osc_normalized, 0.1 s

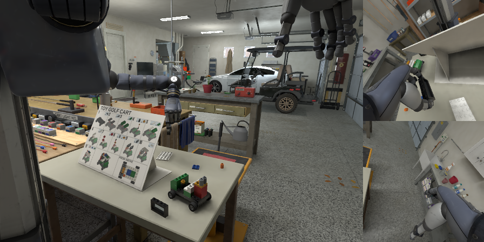R 442 -315 486, 0 0 -100, 100 0 0, 96, tips 15 -12 123, 21 106 124, 4 106 125, -13 107 122, -28 104 102. L 411 291 184, 0 0 -100, 42 91 0, 38, tips 16 -10 125, 16 -82 126, 7 -45 63, -10 -43 56, -22 -42 50. Base. Camera 83 -595 458, 39 89 -25, 92 -40 1

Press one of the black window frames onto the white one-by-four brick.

[0.000, 0.000, 0.000, 0.000, 0.000, 0.000, -1.00, 0.000, 0.000, 0.000, 0.000, 0.000, 0.000, 0.000, 0.000, 0.000, 0.000, 0.000, 0.000, 0.000, 0.000, 0.000, 0.009, -0.181, -0.049, 0.003, 0.003, -0.061, 0.51, 0.000, 0.000, 0.000, 0.000, 0.000, 0.000, 0.000, 0.000, 0.000, 0.000, 0.000, 0.000, 0.000, 0.000, 0.000, 0.000, 0.000, 0.000]
